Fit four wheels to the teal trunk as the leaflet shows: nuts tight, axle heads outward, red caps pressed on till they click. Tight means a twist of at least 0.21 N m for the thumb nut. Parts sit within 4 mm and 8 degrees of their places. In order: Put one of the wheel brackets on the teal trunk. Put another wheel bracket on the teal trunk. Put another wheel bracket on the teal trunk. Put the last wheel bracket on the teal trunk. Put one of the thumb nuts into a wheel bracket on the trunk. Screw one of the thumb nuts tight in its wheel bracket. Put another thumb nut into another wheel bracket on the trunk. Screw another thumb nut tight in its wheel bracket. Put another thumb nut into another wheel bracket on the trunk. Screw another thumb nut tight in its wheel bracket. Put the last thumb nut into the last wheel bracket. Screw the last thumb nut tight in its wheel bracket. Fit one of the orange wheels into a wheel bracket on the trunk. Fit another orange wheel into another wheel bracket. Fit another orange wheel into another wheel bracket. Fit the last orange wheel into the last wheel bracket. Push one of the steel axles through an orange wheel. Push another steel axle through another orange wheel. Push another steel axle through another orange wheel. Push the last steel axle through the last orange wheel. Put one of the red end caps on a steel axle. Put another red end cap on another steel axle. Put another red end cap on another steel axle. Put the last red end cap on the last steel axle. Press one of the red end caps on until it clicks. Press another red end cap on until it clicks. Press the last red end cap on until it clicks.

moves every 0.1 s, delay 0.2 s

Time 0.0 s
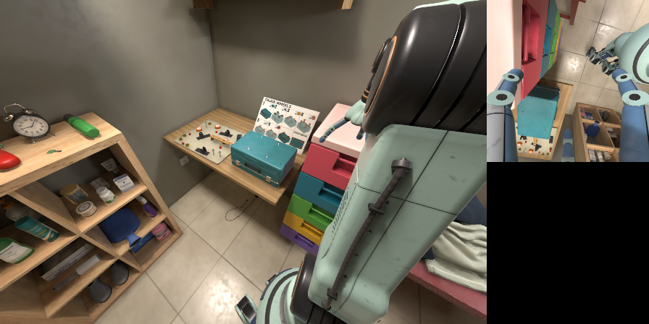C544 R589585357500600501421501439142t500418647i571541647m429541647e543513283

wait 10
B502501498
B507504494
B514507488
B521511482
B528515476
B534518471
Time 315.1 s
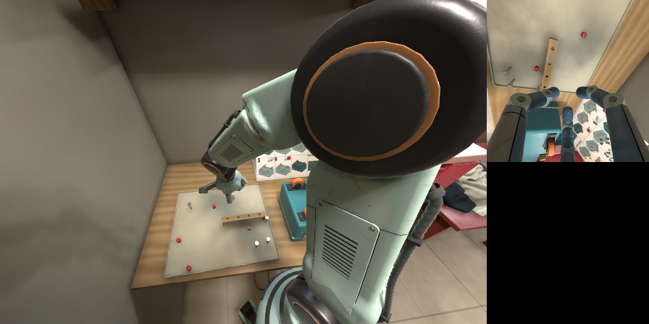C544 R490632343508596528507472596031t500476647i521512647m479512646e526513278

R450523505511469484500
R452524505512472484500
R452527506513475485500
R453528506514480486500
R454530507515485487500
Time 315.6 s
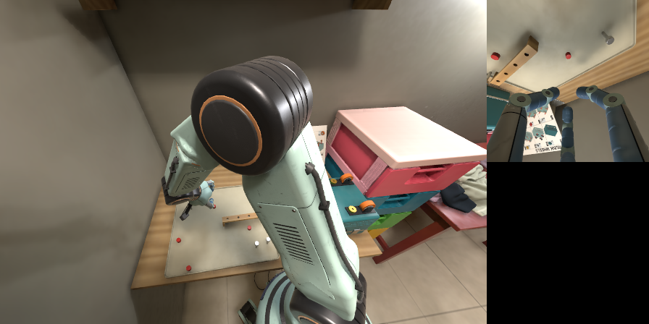C544 R461645346512584553442462572032t500476647i521512647m479512646e504523287

R455531507516489489500
R459531507515492492500
R466530507513495495500
R479525507509497498500
R490519507
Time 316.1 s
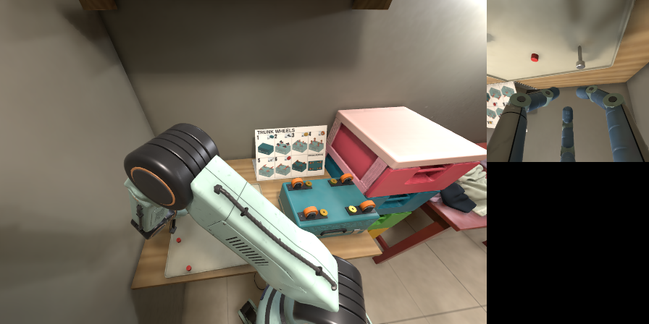C544 R437660350514564576421461547032t500476647i521512647m479512647e476545290

R497511504502499500500
hold
R500501500500500500500
hold
R500500501
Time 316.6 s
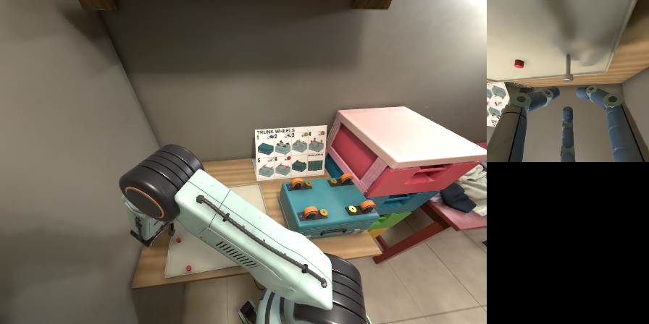C544 R433667352513559580419460543032t500476647i521512647m479512647e468556291

hold
hold
hold
R500506502
R500512504
R501513505
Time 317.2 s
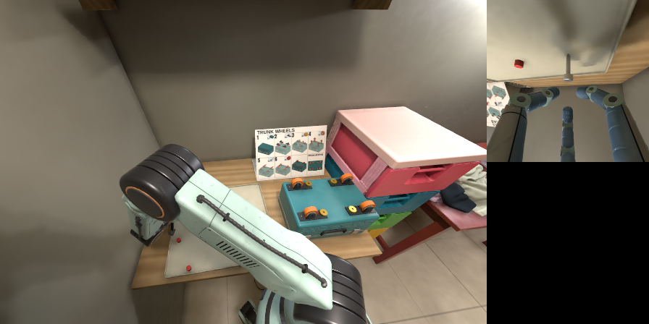C544 R433667353513559580419460543032t500476647i521512647m479512647e468556291

R501511505
R501510504
R501509503
R500505502
hold
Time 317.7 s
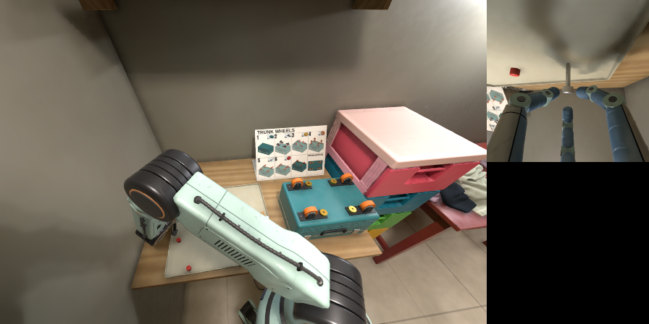C544 R433673355513559580419460543032t500476647i521512647m479512647e466561293

hold
Rt500506500i495498500m504498500
hold
Ri495498500m504498500
Rt500505500i495497500m504498500
Rm504498500
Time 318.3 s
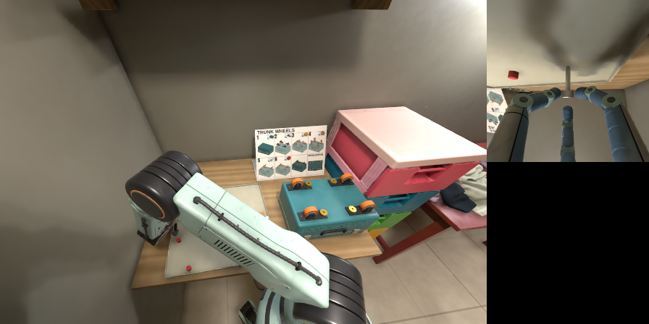C544 R433674356513559580419460543025t500480647i518511647m481511647e465562294

Rt500503498i496497498m503498498
Rt500506496i492495495m506496496
Rt500507496i491494494m507496496
hold
Rt500507497i494492496m504498498
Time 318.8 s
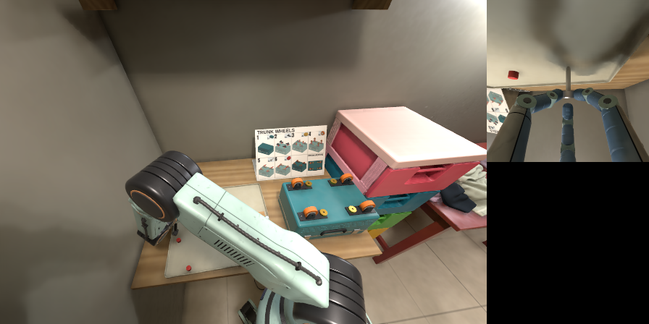C544 R433674356513559580419460543017t500483646i515510647m487507645e465562294

Rm502499499
hold
hold
R500490500t500510496i492489495m503498499
R501478501i492488494m504498498
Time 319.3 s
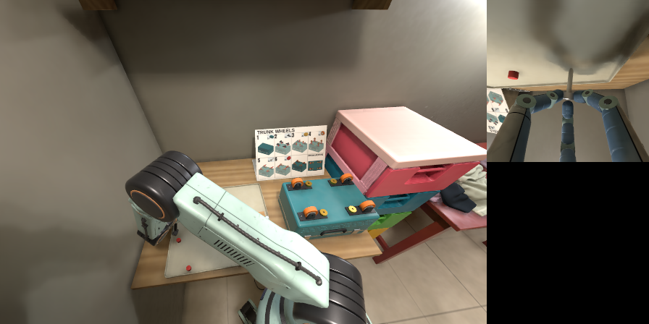C544 R433674356513559580419460543011t500484646i512510645m493504642e465562294

R508469502496499499500i491488494
R518465504491498498500
R528464507487498498500
R537465509485498497500
R542468510484500499500t500510495i492487494
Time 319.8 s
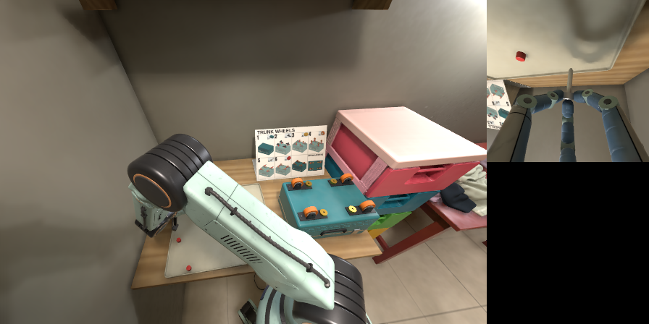C544 R437662356513564576418464544009t500485646i512510646m495503641e474549294

R545472510483503502500
R547476510484507505500
R549479511485512507500
R550482512485516508500
R551484512485519508500i492486493
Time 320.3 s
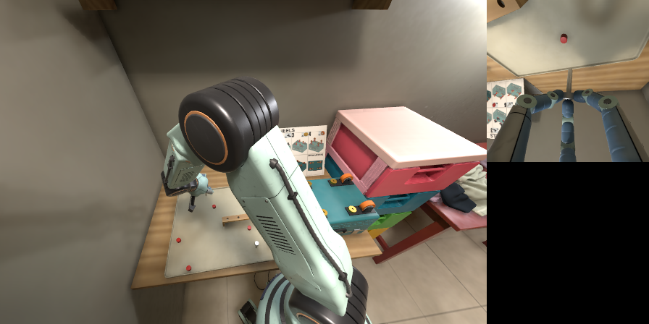C544 R457647361512582557418476553008t500485646i513510646m496503641e499528295

R551485513485519507500
R551487513485518506500
R550489512484513504500
R550491512483508502500
R551493512482502501500
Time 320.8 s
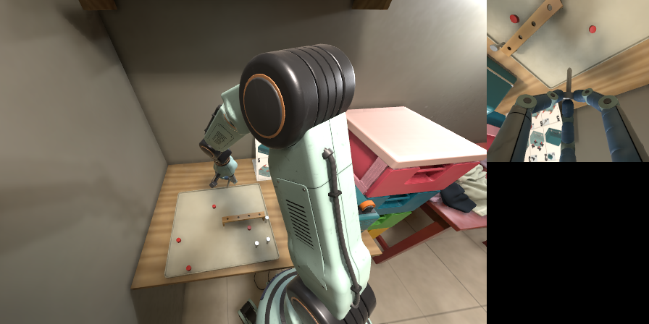C544 R488638367512596524445486583008t500484646i513509646m496502640e516521296

R553494513482498501500
R553496513482493501500
R551497512481489501500
R552499512481486503500
R552501513480483505500
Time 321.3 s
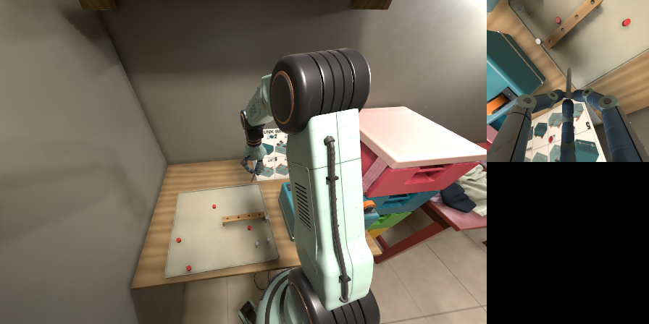C544 R517634373509599491447512584008t500484646i513509646m496502640e526525307

R553504513480481506500
R551508512480480508500
R548512511480479511500
R541516510481480511500i492486494
R525519506488487507500
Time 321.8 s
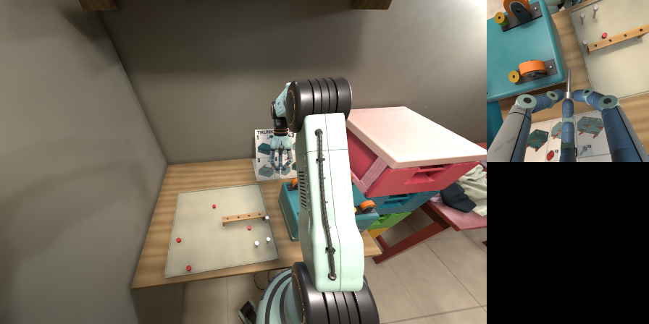C544 R543634378508592461424531557008t500484646i513509646m496502640e537540328

R509518502495494503500
R502510500
R500504500
hold
hold
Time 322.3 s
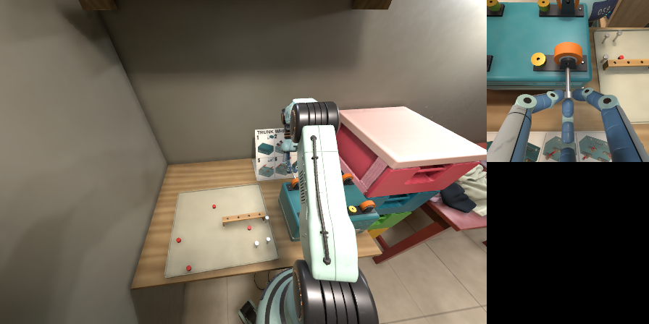C544 R558642381507581442409529530008t500484646i515509646m496502640e544555339

hold
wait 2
R500499499499501500500
R500499498498501499500
R500499498497500499500
R500499498497500499500
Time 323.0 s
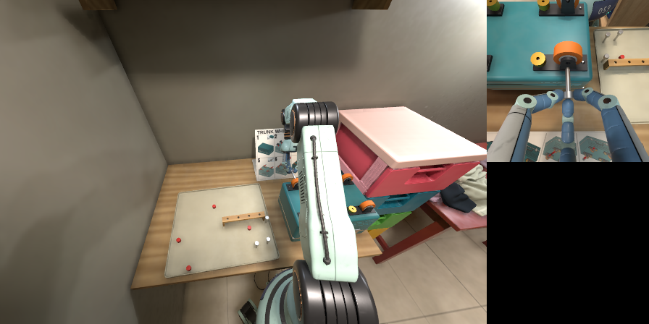C544 R558642381507581442409529530008t500484646i515509647m496502640e544555340

R500499498
R500500497
R500500497
R501500498
hold
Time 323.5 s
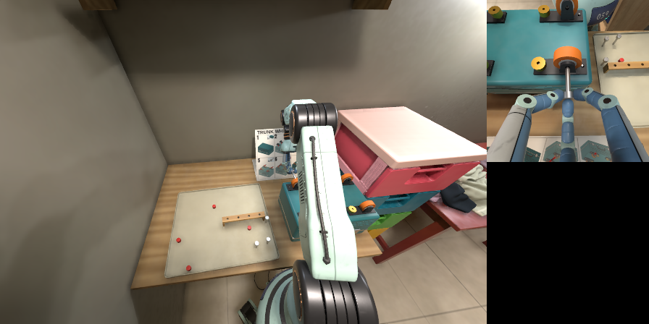C544 R558642380508579439410532529008t500484646i515509647m496502640e544556340

R500500499
hold
hold
hold
hold
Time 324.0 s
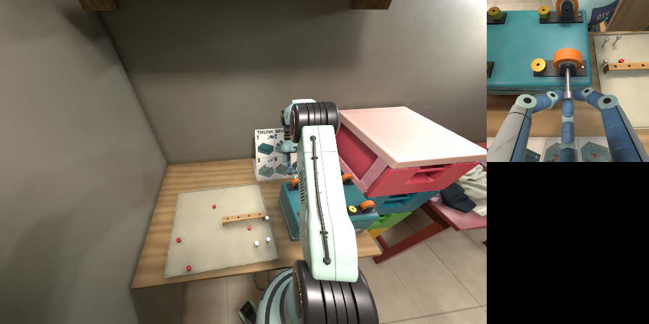C544 R558642379508579439410532529008t500484646i515509647m496502640e544555340

R500500498
R501500495
R501499495
R501499495
R501500495
R501500494
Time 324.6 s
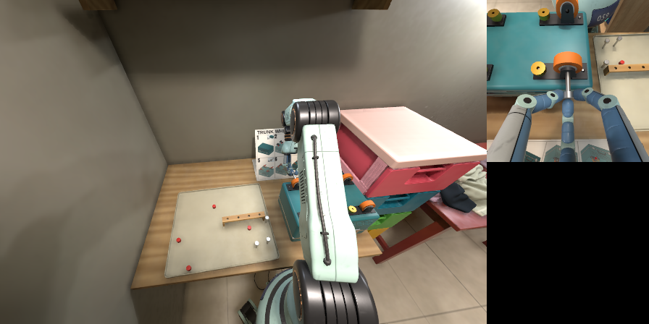C544 R558642377508579439410532529008t500484646i515509647m496502640e544554339

R500500494
R500500495
R501500495
R501499495
R501499494
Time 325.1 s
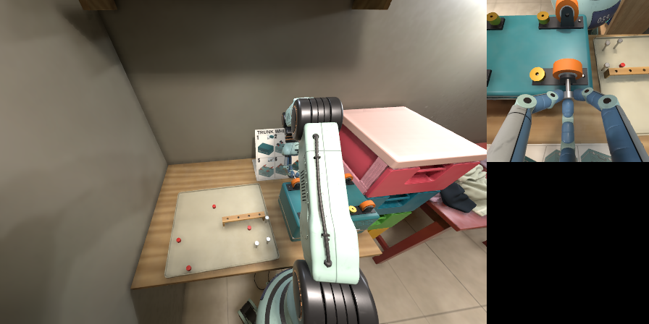C544 R559642374508579439410532529008t500484646i515509647m496502640e544552337

R501500494
R500500495
R500500494t500510496i490487493
R501499494
R501499495
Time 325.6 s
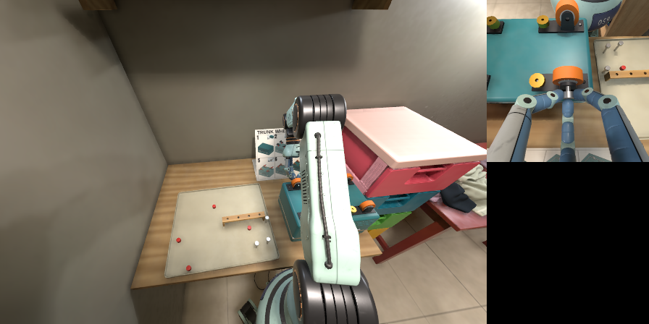C544 R559642371508579439410532529008t500484646i515509647m496502640e544549335

hold
hold
R500500500
hold
hold
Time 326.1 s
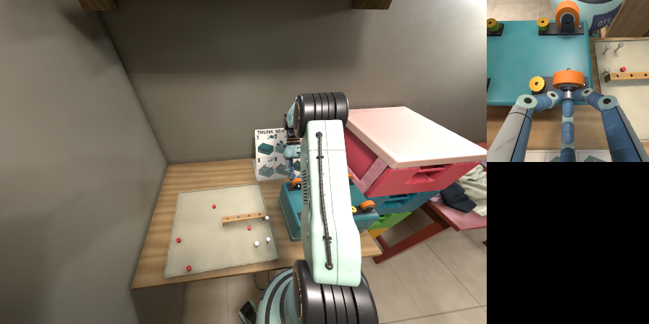C544 R559642370508579439410532529008t500484647i514509646m496502640e544548334

hold
Rt500507497i493490495
Rt500503499i498496499
Rt500499500i501501500m499501500
Rt500497500i503502500m497502500
Rt500495500i504502500m495503501
Rt500494500i505502500m491505504
Rt500494500i504500500m489506505
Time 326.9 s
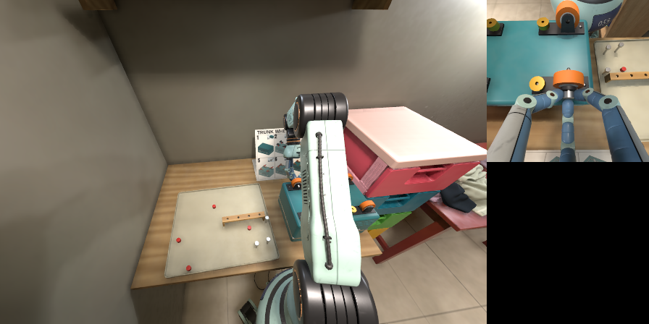C544 R559642370508579439410532529011t500483647i515511647m496503640e544548335

Rt500498500i502500500m490505505
Rm493504503
R499500502
R499500504m498502501
R499500506m498501501
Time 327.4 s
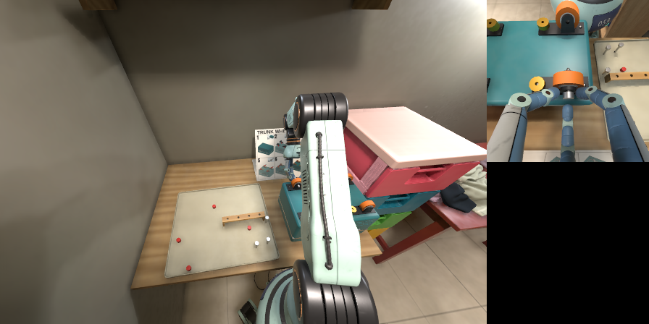C544 R559642370508579439410532529027t500477647i520512647m483509646e544548335

R499500507
R499500505501500501500
hold
hold
Rt500506500i496497500m505497500
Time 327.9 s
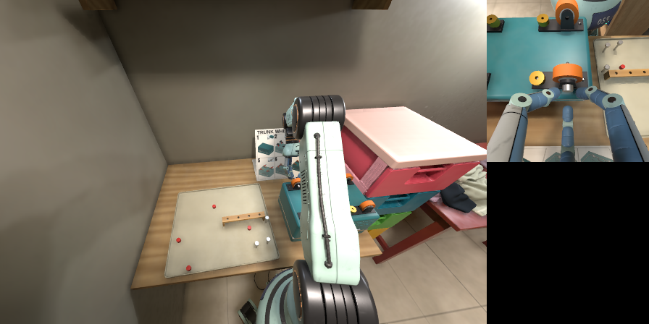C544 R559642372508579439410531529029t500477647i520512647m481511647e544550336

hold
Ri495497500
Rt500506500i495497500m505497500
Rt500505500i495497500m505497500
Rt500505500i495497500m505497500
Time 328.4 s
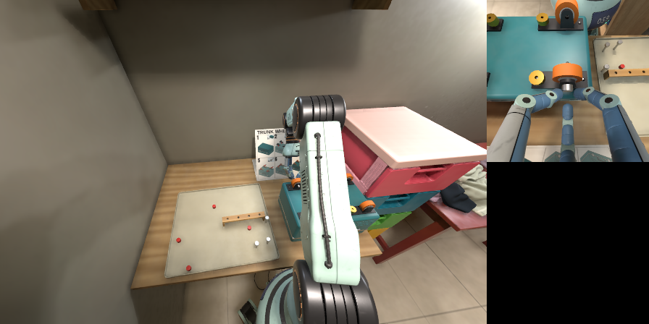C544 R559642373507579439410531529019t500483647i516509647m485509647e544550336

Rt500506500i495497500m505497500
Rt500506500i495497500m505497500
Rt500506500i495497500m505497500
Rt500505499i494497499m505497499
Ri496498498m504498498
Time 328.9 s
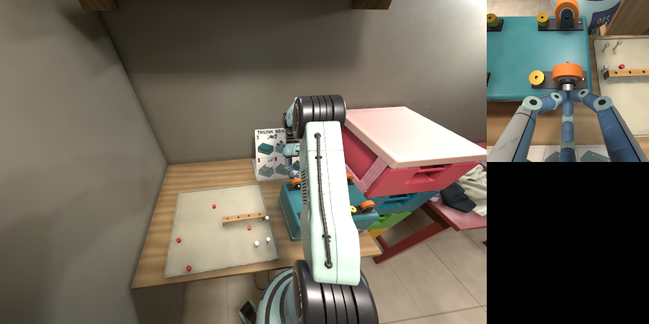C544 R559642373507579439410531529004t500491647i510505647m491505647e544550336

Rt500508496i491495494m510494494
Rt500512494i486492491m515491491
Rt500513493i485491490m516491490
R500499500
R501498499m515491490
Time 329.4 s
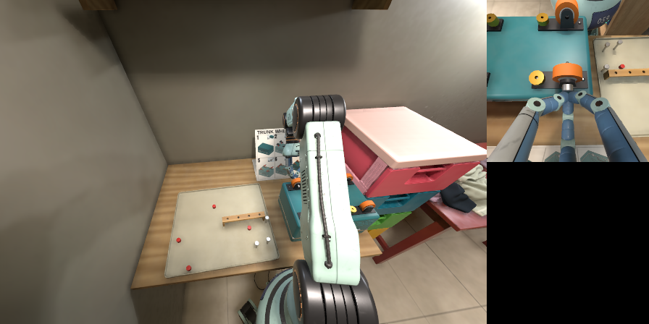C544 R559642373507579439410531529000t500494647i506504647m494504647e544550336

R501498499t500509495i489493493m512493492
R501499498t500504498i496497498m505497497
R501500497t500503498i496498498
R501500497m505497497
R500500500m505497497
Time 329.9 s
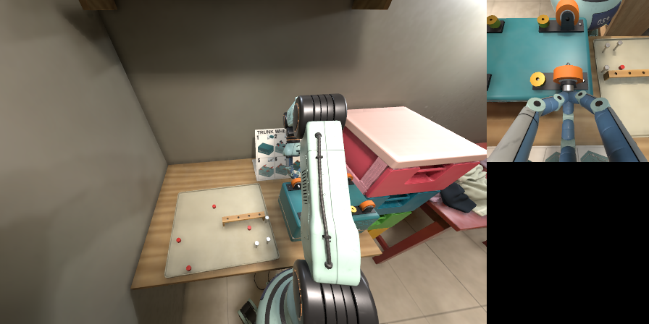C544 R559641372507579440410531529000t500494647i507504647m494504647e544549335

Rt500507496i490494494m510494493
Rt500512493i485491490m515491489
Rm515491490
Rt500512494
Rm515491491
hold
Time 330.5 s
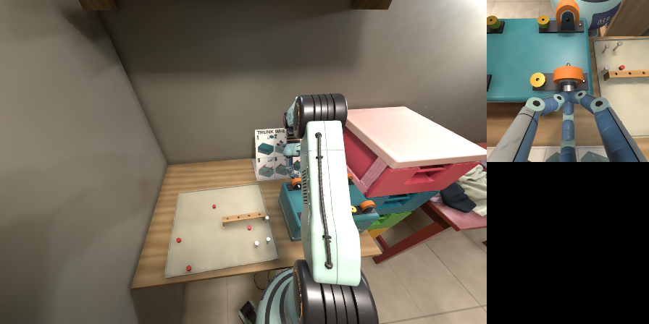C544 R559641372507579439410531529000t500494646i506504646m494504647e544549335

R500495503t500508495i489493492m511493492
R499487507t500496498i500500497m500500497
R497479505501503496500t500484500i512507500m488507500
R495473500503507491500t500481500i515509500m484509500
R491474489507513483500t500485501i513508502m486508501
R485479479512520475500
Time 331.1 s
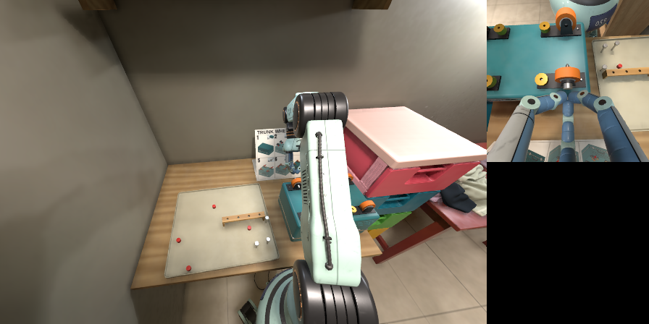C544 R558635373509580440412534533009t500486646i510506645m490506646e543548334

R480486472516524471500t500499500
R477494468518525471500
R476501465519524472500i500499500m500499500
R475506462521523473500
R473510460523521475500
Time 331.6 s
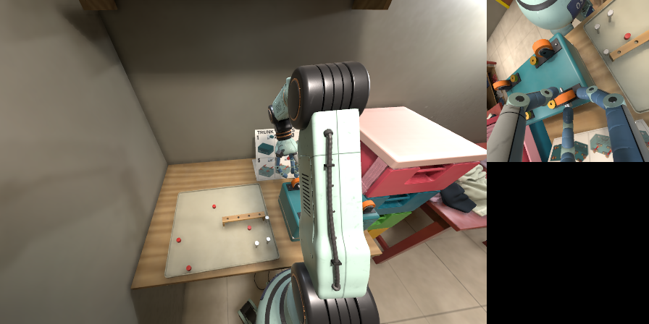C544 R549627360528586457457552574033t500475646i521513647m479513646e534530316

R472515459524519477500
R473520458524516479500
R475523460523513481500
R475526461522511483500
R476530461522509484500
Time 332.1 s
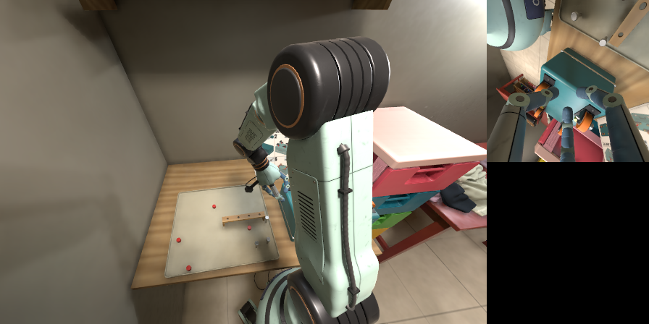C544 R535635339555581481505520598032t500476646i521512647m479512646e524520298

R479533464521508486500
R482537467521507487500
R486539472520507489500
R490541477518506491500
R495535485513504494500
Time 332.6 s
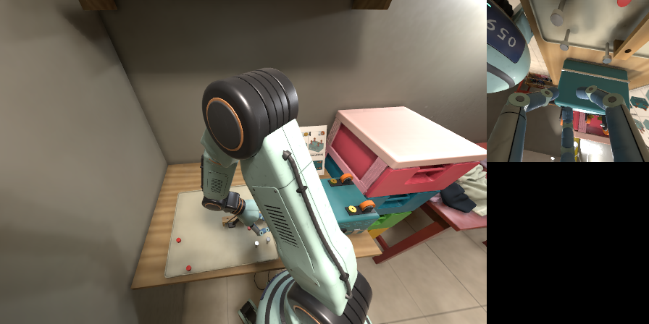C544 R525651321574568500518480596032t500476646i521512647m479512646e503528299

R501525493506502498500
R504515498502501500500
hold
hold
hold
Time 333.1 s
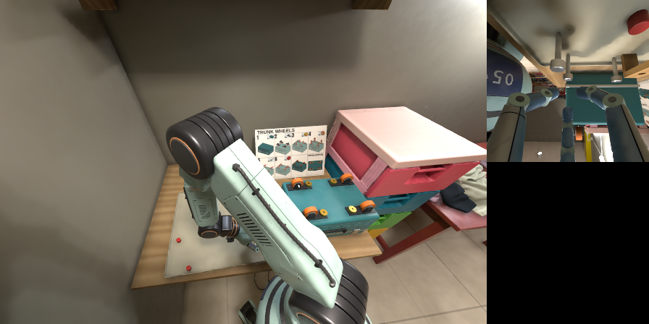C544 R523667314581559508521459589032t500476646i521512647m479512646e484545304

hold
R502506500
R504512501
R504513501
R504511500
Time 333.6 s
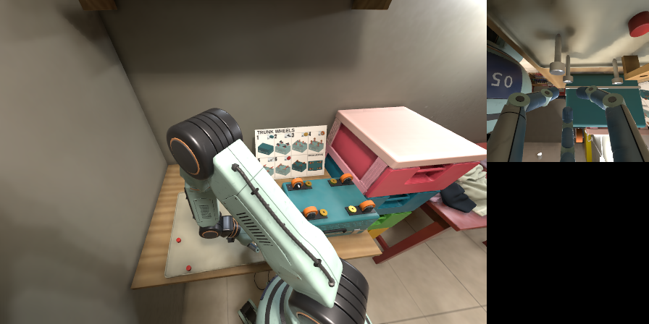C544 R524668314580559508521459589032t500476646i521512647m479512646e484546305

R505510500
R504509500
R502505500
hold
hold
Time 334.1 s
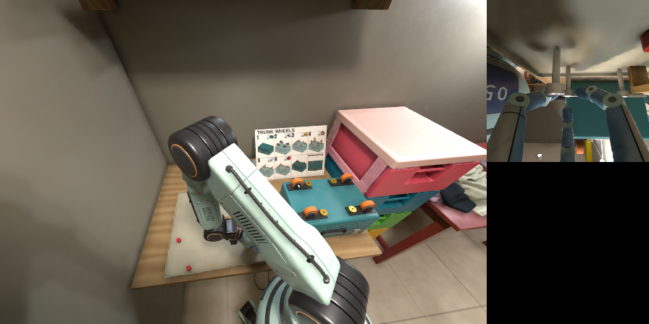C544 R526675314581559508521459589032t500476646i521512647m479512646e481551308

Rt500505500i495498500m504498500
Rt500509500
Rt500504500i495497500m504498500
Rt500505500i495497500m504498500
Rt500500501i499499499m504498500
Rt500501500i499499499m502499500
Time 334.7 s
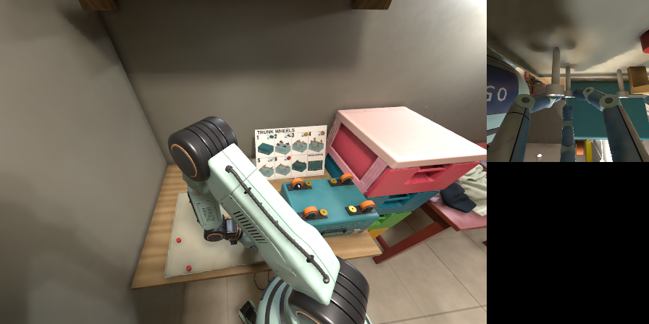C544 R526675314580559508521459589022t500482647i516510647m483510646e481551308

Rt500503498i495496497m503498498
Rt500507496i490494495m506496496
Rt500508496i489493495m507496496
Rm506497497
Ri493492496
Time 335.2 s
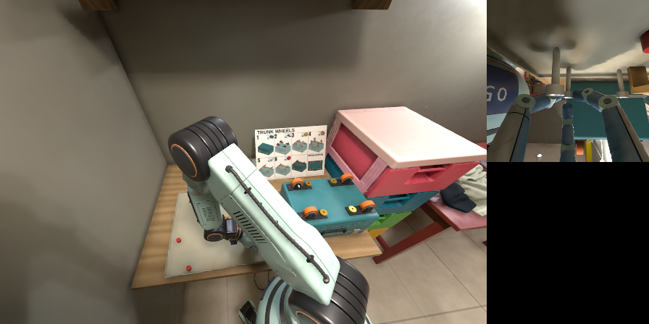C544 R526675314580559508521459589015t500483646i513509646m488506644e481551308

Ri495491496
hold
R500498500t500508496i494490495m502499499
R500490500t500510495i492488494m503498498
R501479500m504498498
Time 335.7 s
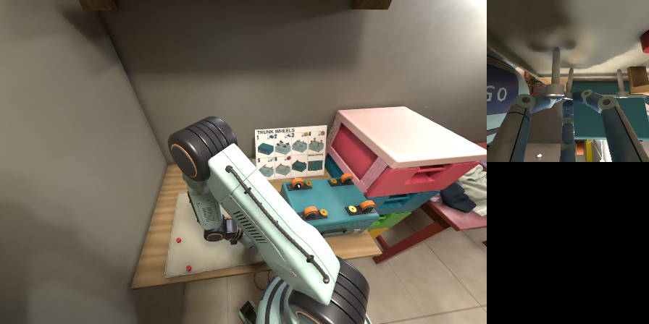C544 R526675314580559508521459589011t500483646i511510646m493504642e481551308

R505467502502502500500
R509460504505504500500i492487494
R515455509508506500500
R520453514510507500500
R525456518511507500500
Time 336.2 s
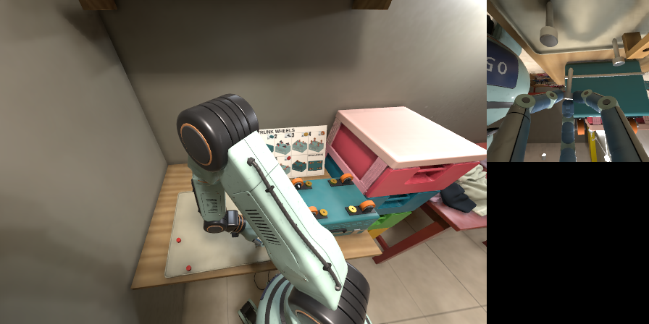C544 R528661315580559508524456587008t500484645i511510646m496503641e491539303

R528459521511508500500i493486494
R531461523512509501500
R533464524512509503500
R536466525512508508500
R537468524513508512500
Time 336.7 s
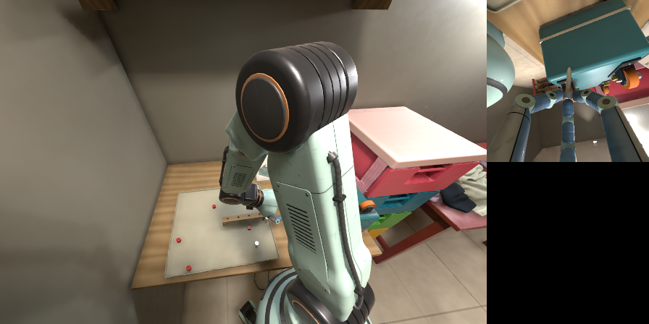C544 R544635327579561508539440570008t500484646i512509646m496502640e515521293

R540470524514511516500
R542471524515513519500
R544473523517516520500
R546475521517520520500
R547477519516523520500
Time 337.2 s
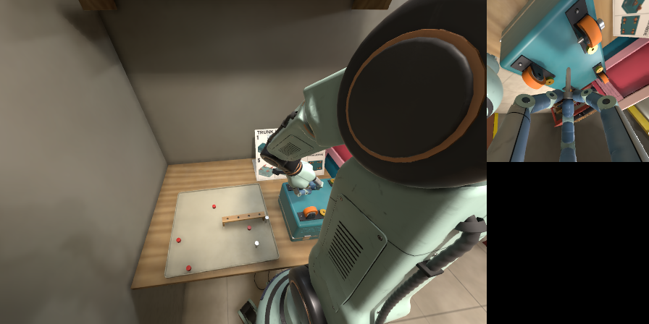C544 R565619340560580510570442542008t500484646i513509646m497502640e534511272

R551479516515523520500
R553483509511518519500
R555487501508511517500
R554494491506503513500
R550501480505496510500
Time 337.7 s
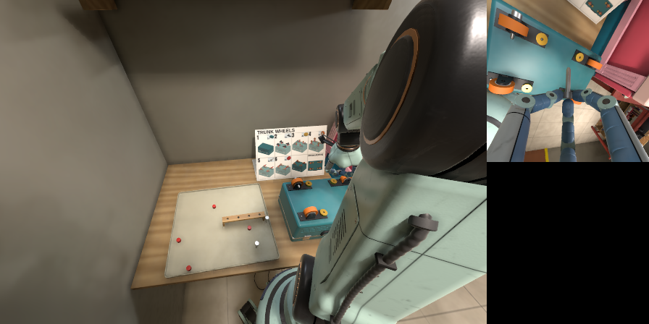C544 R589609347533594513594467500008t500484646i513509646m497502640e535511270

R542509470507494508500
R535517462510497507500
R528524458513504508500
R521529458514510511500
R517535461515514514500
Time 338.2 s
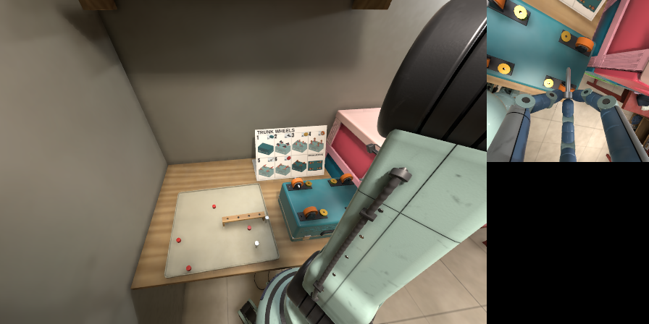C544 R616613333510595529599490498008t500484646i513509646m497502640e543511275

R514541466516516516500
R512544474515515516500t499510496i492486493
R510542483512511514500
R506535492507506509500
R502524498502503504500
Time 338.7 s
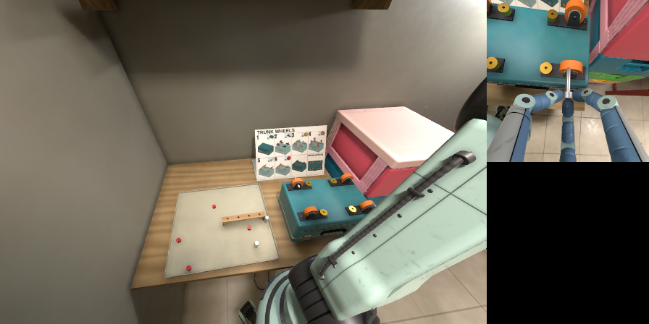C544 R624634315495584555594522474008t500483646i513508646m497502640e567515276

R499512500500501501500
hold
R500500500
hold
hold
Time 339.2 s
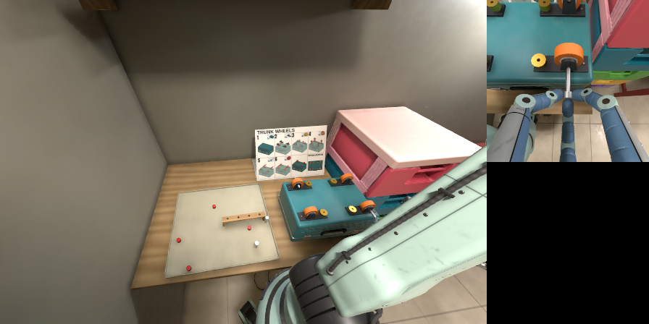C544 R625643314492581558591529471008t500483646i513508646m497502640e581520277

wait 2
R500499500501499499500
R501499500502499499500
R501499500502499500500
R501499501502499500500
R500499502
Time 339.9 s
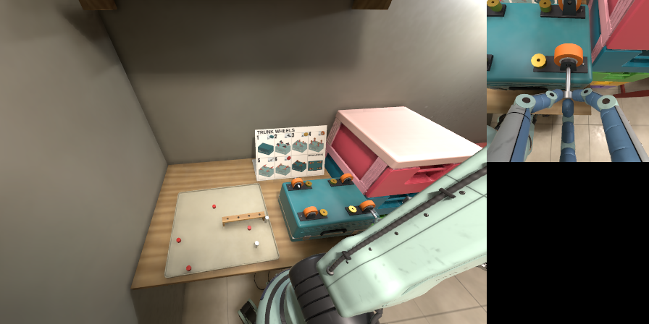C544 R625642314492580559592529473008t500483646i513508646m497502640e581520277

R500500502
R500500502
R500500502
R499500502
hold
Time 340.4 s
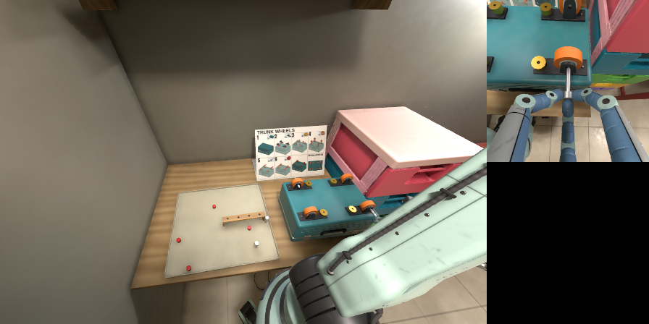C544 R625642315492579560592529474008t500483646i513508646m497502640e582520277

R500500500
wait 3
R500500502
R499500505
R499500506t499511495i493487494
R499500505
